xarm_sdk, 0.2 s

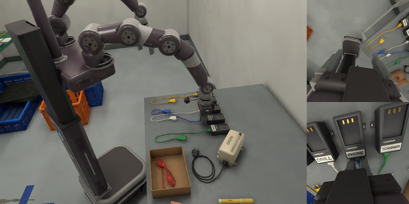R 383 -517 796, -3 3 -100, -63 -78 0, 19. L 405 -76 1071, 0 0 -100, 0 -100 0, 94. Camera -323 -1041 1605, 48 63 -61, 74 -66 -11
right.set_servo_cartesian([383.5, -517.1, 796.3, -179.8, 2.0, -39.1])
right.set_gripper_position(172)
left.set_servo_cartesian([405.2, -76.3, 1071.5, -180.0, 0.0, 0.0])
left.set_gripper_position(850)

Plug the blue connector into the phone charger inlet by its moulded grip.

right.set_servo_cartesian([395.4, -527.6, 798.6, -179.9, 0.5, -39.1])
right.set_gripper_position(0)
left.set_servo_cartesian([406.3, -77.2, 1071.0, -179.8, 0.1, 0.0])
